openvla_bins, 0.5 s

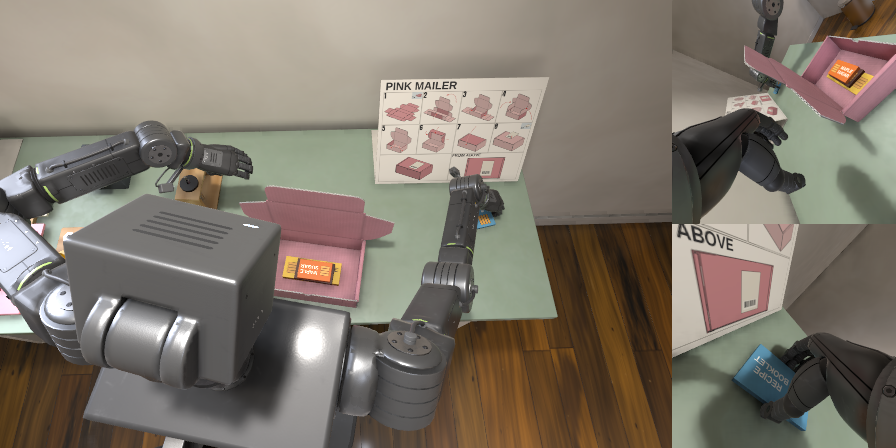R 410 -46 1138, 2 39 92, 97 -22 7, 56, tips 12 2 104, 18 71 106, 3 71 105, -11 71 102, -23 66 92. L -239 -116 930, 5 9 99, -100 -8 6, 50, tips 12 -8 105, 17 -71 105, 3 -71 106, -10 -71 102, -23 -72 92. Base. Camera 1042, 0 -39 -92

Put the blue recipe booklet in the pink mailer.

128 128 128 128 128 128 122 128 142 126 128 123 127 128 127 127 128 127 127 128 129 128 128 128 128 128 128 128 159 128 128 128 128 128 128 128 128 128 128 128 128 128 128 128 128 128 128
